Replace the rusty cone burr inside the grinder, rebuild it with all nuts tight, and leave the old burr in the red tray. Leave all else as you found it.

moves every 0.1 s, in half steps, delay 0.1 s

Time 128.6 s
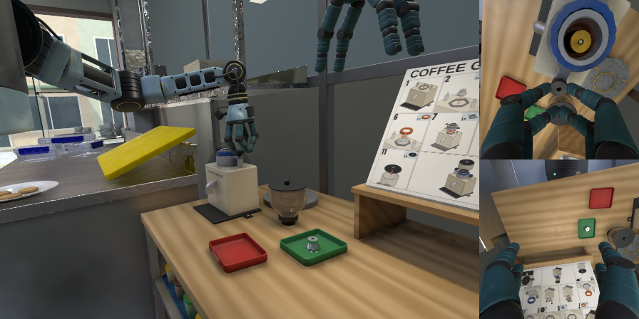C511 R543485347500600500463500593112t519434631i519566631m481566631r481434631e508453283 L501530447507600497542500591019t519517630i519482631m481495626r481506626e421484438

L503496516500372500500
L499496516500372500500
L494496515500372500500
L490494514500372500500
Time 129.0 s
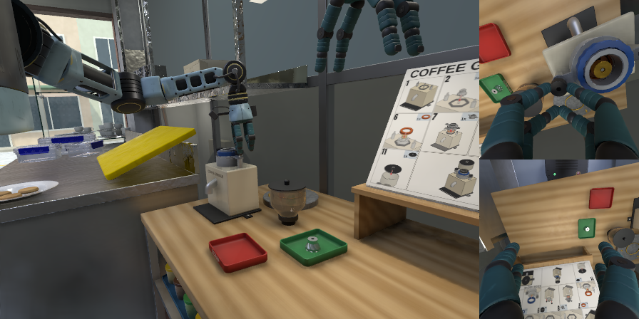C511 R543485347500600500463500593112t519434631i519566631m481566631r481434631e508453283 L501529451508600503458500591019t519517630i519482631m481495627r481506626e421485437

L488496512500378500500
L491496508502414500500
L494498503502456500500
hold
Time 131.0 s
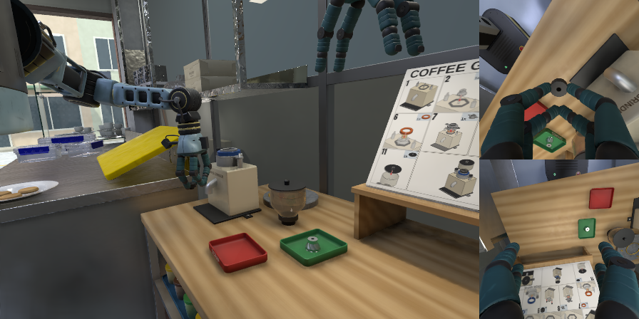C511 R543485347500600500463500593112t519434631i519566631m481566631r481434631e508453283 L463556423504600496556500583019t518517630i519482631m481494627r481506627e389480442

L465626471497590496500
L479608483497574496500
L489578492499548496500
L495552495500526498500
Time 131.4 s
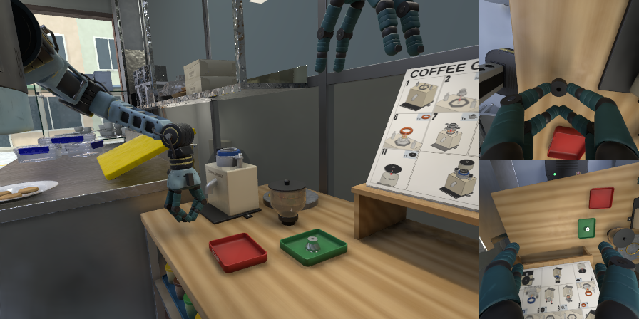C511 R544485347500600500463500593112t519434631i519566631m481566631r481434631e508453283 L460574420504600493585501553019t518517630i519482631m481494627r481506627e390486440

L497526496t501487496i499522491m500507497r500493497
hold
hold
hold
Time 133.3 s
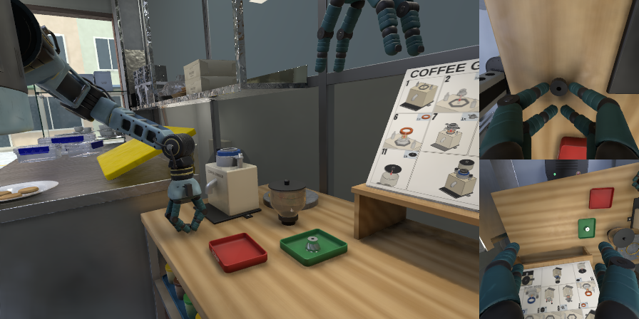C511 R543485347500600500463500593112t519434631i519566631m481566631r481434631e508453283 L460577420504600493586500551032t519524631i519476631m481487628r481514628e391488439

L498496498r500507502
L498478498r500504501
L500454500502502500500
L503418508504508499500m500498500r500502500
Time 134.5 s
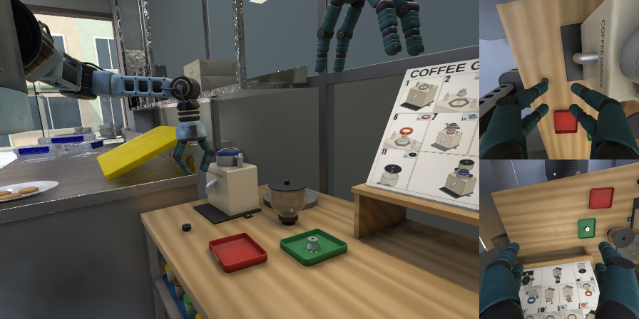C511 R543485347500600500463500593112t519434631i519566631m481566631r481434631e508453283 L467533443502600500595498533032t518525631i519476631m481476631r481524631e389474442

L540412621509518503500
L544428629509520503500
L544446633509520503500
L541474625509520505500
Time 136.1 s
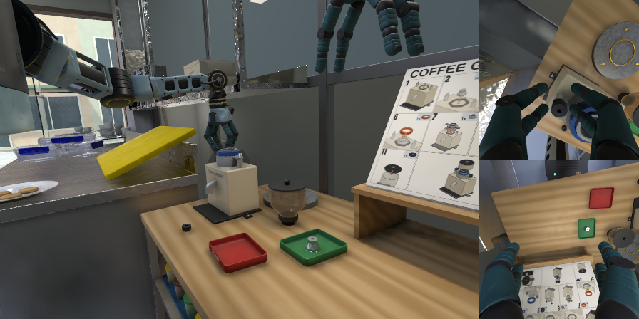C511 R543485347500600500463500593112t519434631i519566631m481566631r481434631e508453283 L483531480505600506569500428032t518525631i519476631m481476631r481523630e412480441

L508498485500604498500
L504498487500570498500r500502501
hold
Lr500502501
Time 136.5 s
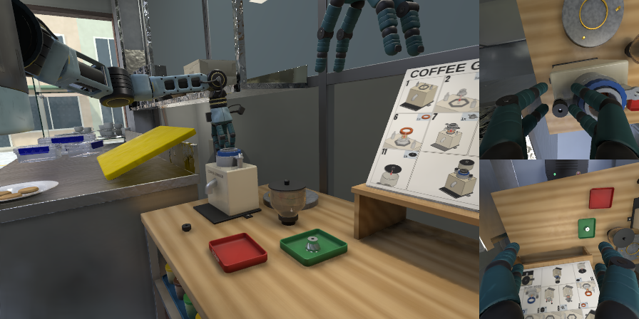C511 R543485347500600500463500593112t519434631i519566631m481566631r481434631e508453283 L485531479508600502528500404032t518525631i519476631m481476631r481523631e412480441

L497498496r500502501
hold
Lt500494500i500507499m500505500r500495500
Lt500488500i500512500m500511500r500489500
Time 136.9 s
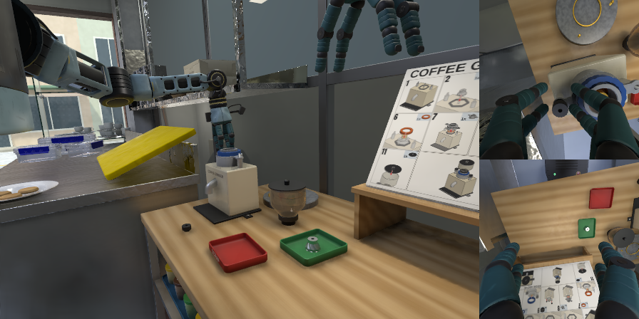C511 R543485347500600500463500593112t519434631i519566631m481566631r481434631e508453283 L484531479508600502527500404027t518522631i519478631m481478631r481522631e412480441

L499496496502498500500t500495500i500504499m500504500r500497499
L497496496502494500500t500494497i500512496m500511496r500487495
L498498498500490500500t500487493i500523488m500524488r500473487
L496498501500482500500t500477487i500535477m500537477r500460475
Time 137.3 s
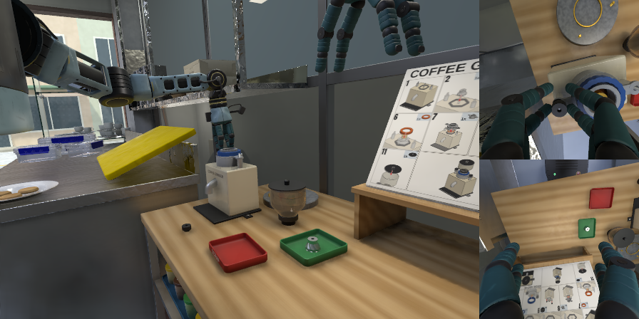C511 R543485347500600500463500593112t519434631i519566631m481566631r481434631e508453283 L485531478508600503530500405006t518513629i519490628m481483630r481518631e412480441

L496496501500472500500t500480488i500530478m500538475r500459473
L494496503500452500500t500487493i500519487m500534479r500463477
L493496505500432500500t500494497i500510494m500527486r500470484
L489496508500404500500t500501500i500501499m500518492r500479490
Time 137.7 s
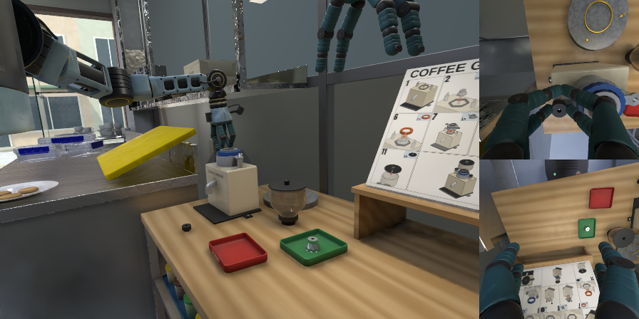C511 R544485347500600500463500593112t519434631i519566631m481566631r481434631e508453283 L484531480507600505559500419000t518508626i519498624m481483630r481517631e412480441

L485496509500382500500t500507503i500492503m500509497r500488496
L481496507500368500500t500512504i500484506m500499500r500497499
L479496506500362500500m500501500
L478496500500360502500t500496498i500505497m500517493r500481492
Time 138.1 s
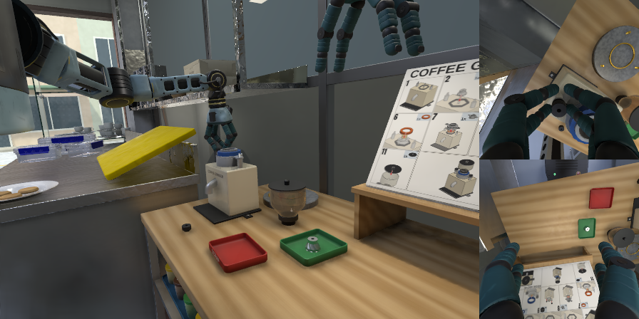C511 R544485347500600500463500593112t519434631i519566631m481566631r481434631e508453283 L481531482503600508597499475016t518518630i519486629m481481630r481519631e412480441

L477498496500360502500t500481491i500526484m500532482r500466481
L478498491500360502500t500475486i500535476m500539474r500459473
L480496487500360500500t500483490i500525483m500538475
L483496485500360500500t500491496i500512493m500532482r500467481
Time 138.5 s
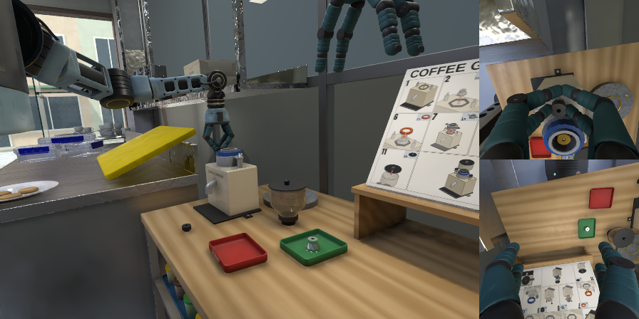C511 R543485347500600500463500593112t519434631i519566631m481566631r481434631e508453283 L477531481495600506576500565000t518508625i519499622m481483630r481516630e412481441

L485496480500362500500t500498500i500504499m500524489r500475488
L490496477500360500500t500504502i500495502m500515494r500484493
L494496477500360500500t500510504i500487506m500505499r500494498
L498496476500360500500t500512504i500483506m500501500r500498499
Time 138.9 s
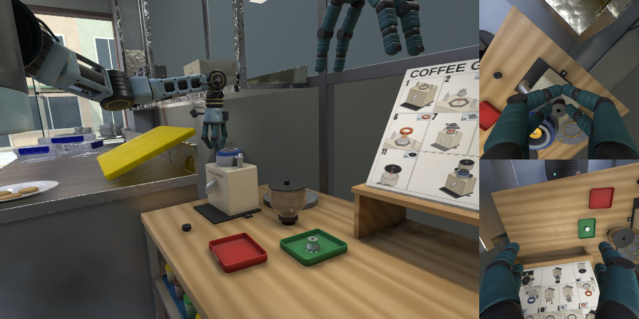C511 R543485347500600500463500593112t519434631i519566631m481566631r481434631e508453283 L475531478492600501512499599001t518513628i519495625m481481630r481517630e412482440

L502496477498360500500t500504502i500493503m500509497r500491497
L507498479498360500500t500488495i500516492m500526488r500474488
L509498480500368500500t500475487i500533478m500539475r500461475
L508498487500408500500t500478487i500531478m500540474r500461473
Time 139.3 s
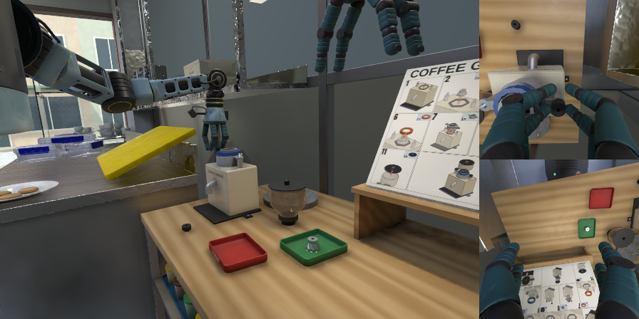C511 R543485347500600500463500593112t519434631i519566631m481566631r481434631e508453283 L476531474493600495435500576000t518509626i519498623m481482630r481516630e413484440

L505498491500452500500t500489494i500516489m500537478r500464477
Lt500495498i500507496m500529485r500472484
Lt500501501i500499501m500520492r500480491
Lt500507503i500490504m500511496r500490496
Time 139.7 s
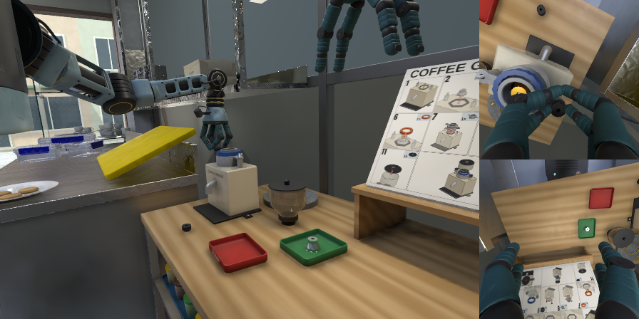C511 R543485347500600500463500593112t519434631i519566631m481566631r481434631e508453283 L477531473494600493420500560000t518509626i519498623m481482630r481516630e413485440

Lt500513505i500482507m500501500r500499500
L498498498500514500500
L494498501500536500500t500509502i500486504m500499500r500502500
L493498505500566500500t500505501i500490502m500497500r500504500
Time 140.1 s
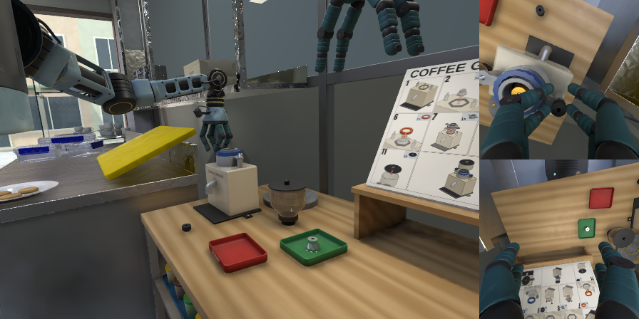C511 R543485347500600500463500593112t519434631i519566631m481566631r481434631e508453283 L477531474494600494425500566024t518522631i519482629m481481631r481518631e413484440

L491498510500596500500m500496500r500505500
L490498514500618500500i500496501
L492496515500628500500
L494498515500630500500m500498501
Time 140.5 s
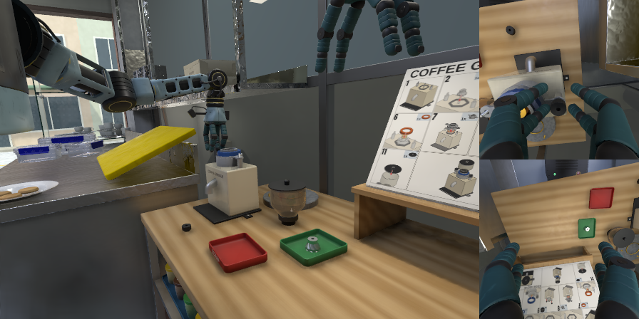C511 R543485347500600500463500593112t519434631i519566631m481566631r481434631e508453283 L476531477491600499490500600033t518525631i519476631m481477631r481523631e413483440

L499498516500630500500
L505498515502632500500t501500500
L508498513502632500500t501499500i500501501
L510498511502632500500
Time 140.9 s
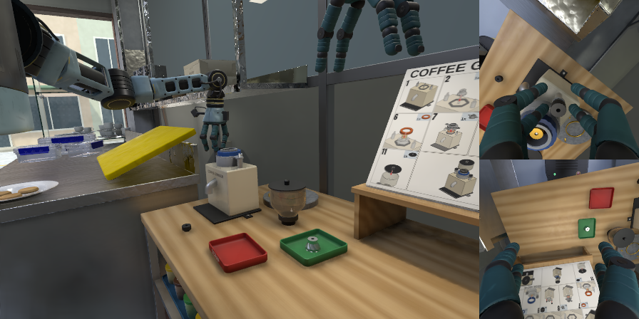C511 R543485347500600500463500593112t519434631i519566631m481566631r481434631e508453283 L477531480493600505564500576032t519524631i519476631m481476631r481523631e413481441

L511496508500632500500t500499500i500501500
L515496506500630500500
L517498503500630500500
L518498499500630498500
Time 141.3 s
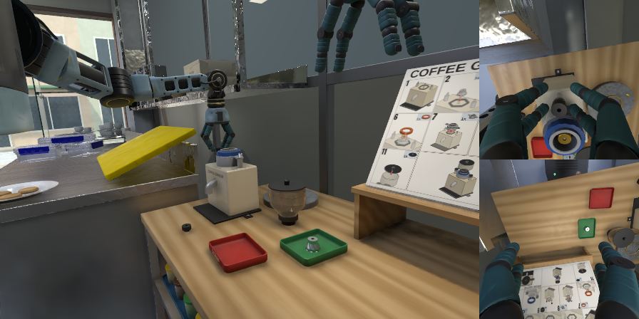C511 R543485347500600500463500593112t519434631i519566631m481566631r481434631e508453283 L479531481498600508598501517031t519524631i519477631m481476631r481523631e412480441

L517498495500632498500
L517498491500632500500
L516498487502632500500
L514496484500632500500
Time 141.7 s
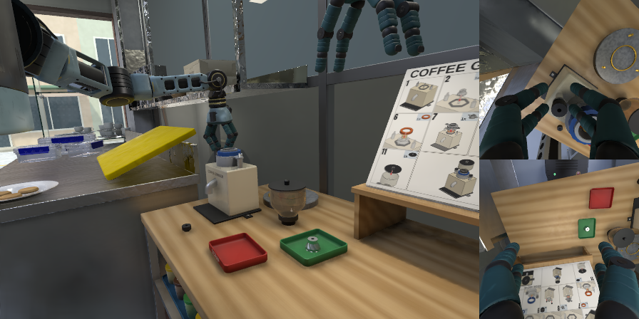C511 R543485347500600500463500593112t519434631i519566631m481566631r481434631e508453283 L483531481504600507581501441031t519524631i519476631m481476631r481523631e412479441

L509496482500630498500
L505498483500606498500
L502498488500564498500r500501500
L501498494500528500500
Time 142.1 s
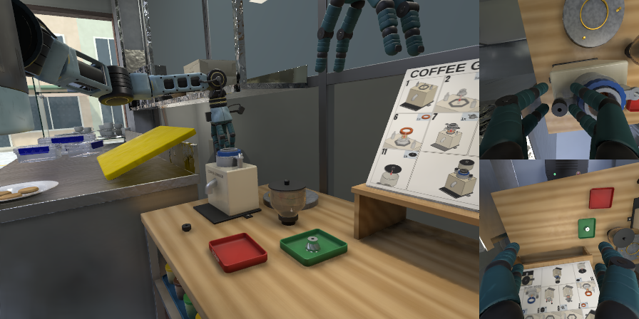C511 R543485347500600500463500593112t519434631i519566631m481566631r481434631e508453283 L484531478508600502527500404031t519524631i519476631m481476631r481523631e411479441

hold
hold
hold
L497498496500496500500t500495500i500504500m500506500r500495500
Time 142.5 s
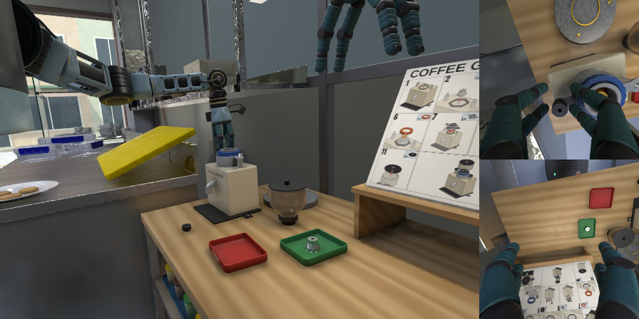C511 R543485347500600500463500593112t519434631i519566631m481566631r481434631e508453283 L485531478508600502525500403031t519523631i519477631m481476631r481523631e412479441

L497498496500494500500
L498498498500490500500t500494500i500504500m500506500
L498498500500484500500i500504500r500499500
L496498503500466500500t500497499i500505499m500506498r500494499
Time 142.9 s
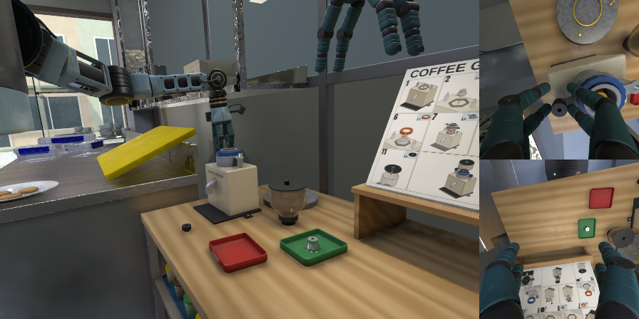C511 R543485347500600500463500593112t519434631i519566631m481566631r481434631e508453283 L484531479508600503532500405020t519517631i519481631m481481632r481521631e412479441

L495498505500446500500t500492497i500512496m500514495r500486495
L491498508502416500500t499500500i500501501m500502500r500496500
L487498508502392500500t500502501i500499501m500501500r500496500
L483496509502378500500m500502500r500496500
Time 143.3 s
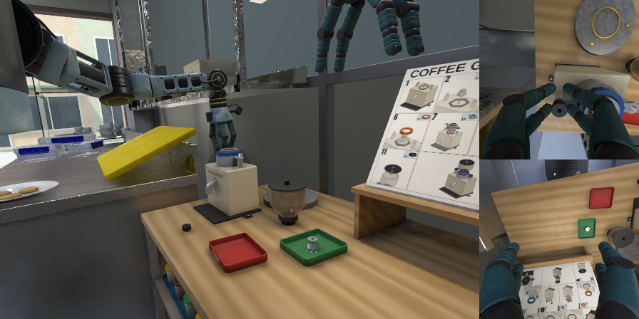C511 R543485347500600500463500593112t519434631i519566631m481566631r481434631e508453283 L483531480506600506569500427013t518515631i519486630m481481632r481520632e412479441

L483498507500372500500m500503499r500495499
L480498503500370500500r500494499
L480498499500370500500m500504499
L479498495500370500500r500494499
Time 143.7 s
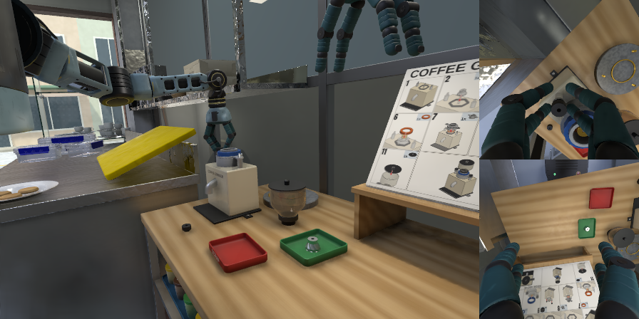C511 R543485347500600500463500593112t519434631i519566631m481566631r481434631e508453283 L480530482500600508600500497017t519517631i519484631m481481632r481519632e412480441

L481498493500370500500m500505498r500493498
L480498489500370500500
L484498486500370502500m500506498r500493498e509514492
L485498482500370502500m500507498r500493498
